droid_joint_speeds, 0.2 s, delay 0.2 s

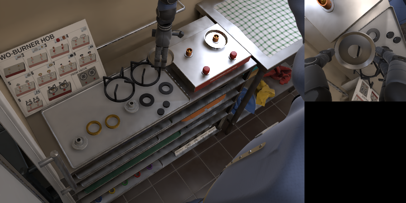R joints 103 44 -115 109 -71 3 25, 726 -263 150, 0 1 -100, -62 78 0, 116, tips 0 -71 177, 15 67 178, -15 67 178. Torso joints 831. Base. Camera 143 457 1229, 34 -40 -85, -71 -70 4

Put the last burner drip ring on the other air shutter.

[0.03, 0.39, -0.03, 0.05, -0.08, -0.05, 0.26, 0.33, 0.000, 0.000, 0.000, 0.000, 0.000, 0.000, 0.000, 0.000, 0.000, -0.001, 0.000, 0.000, 0.00]
